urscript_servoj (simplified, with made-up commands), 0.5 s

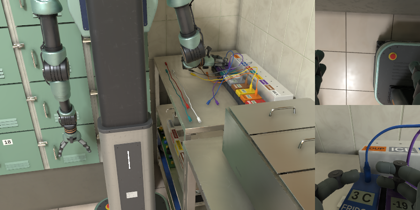R joints 2 17 61 -77 -65 -153, 439 -605 958, 27 -96 -11, -96 -27 -1, 22, tips 0 -20 130, 12 19 130, -12 20 131. L joints -6 2 33 -1 -18 91, 216 263 608, 15 3 -99, 0 -100 -3, 126, tips 0 75 145, 12 -74 147, -12 -74 147. Torso joints 907. Base. Camera -1204 36 1641, 86 -13 -49, -17 -99 -3
right: servoj([0.0264, 0.2890, 1.0645, -1.3387, -1.1334, -2.6786])
right: rq_move(210)
right: set_thumb([0.000, -0.020, 0.130])
right: set_index([0.012, 0.019, 0.130])
right: set_middle([-0.012, 0.020, 0.131])
left: servoj([-0.1061, 0.0303, 0.5689, -0.0117, -0.3107, 1.5823])
left: rq_move(0)
left: set_thumb([0.000, 0.075, 0.145])
left: set_index([0.012, -0.074, 0.147])
left: set_middle([-0.012, -0.074, 0.147])
set_torso([0.907])
set_base([0.000, 0.000, 0.0000])

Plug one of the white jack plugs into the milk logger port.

right: servoj([0.0575, 0.2548, 1.4148, -0.9455, -1.4861, -2.7848])
right: rq_move(213)
right: set_index([0.012, 0.018, 0.130])
right: set_middle([-0.012, 0.019, 0.131])
left: servoj([-0.1041, 0.0304, 0.5659, -0.0116, -0.3099, 1.5821])
set_base([0.000, 0.000, -0.0002])
